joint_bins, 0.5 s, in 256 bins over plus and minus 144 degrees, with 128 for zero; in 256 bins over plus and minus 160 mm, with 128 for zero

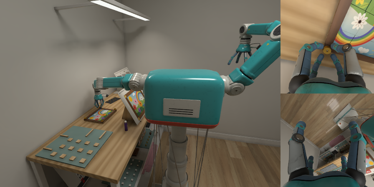R joints 18 146 1 107 -31 92 105, 278 -395 464, 0 0 -100, 0 100 0, 126, tips 0 -73 123, 72 0 123, 0 72 123, -72 0 123. L joints 27 82 -47 45 -79 72 -157, 327 758 39, -1 0 -100, -53 -85 1, 30, tips 0 22 124, 22 0 123, 0 -22 123, -22 0 123. Torso joints 524. Base. Camera -875 33 654, 91 23 -35, 23 -97 -4

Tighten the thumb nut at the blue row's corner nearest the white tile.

128 128 128 128 128 128 128 255 128 128 128 128 128 128 128 128 128 128 128 128 129 136 129 137 129 133 133 90 128 134 127 134 128 128 128 122 128 122 128 128 128 128 128 128
